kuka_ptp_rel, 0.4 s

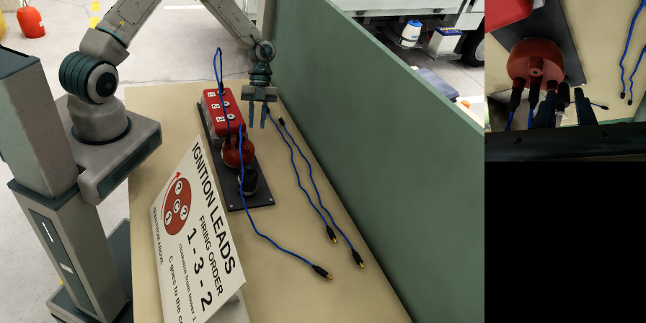R joints 4 53 -49 105 8 49 104, 338 -374 158, -50 -23 -83, 44 -90 -1, 25. Torso joints 615. Base. Camera -521 -678 839, 68 27 -68, 43 -90 7

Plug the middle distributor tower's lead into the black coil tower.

PTP_REL {A1 23.39, A2 -9.38, A3 18.70, A4 2.92, A5 -2.06, A6 -17.70, A7 -36.61}
GRIP(51.6)
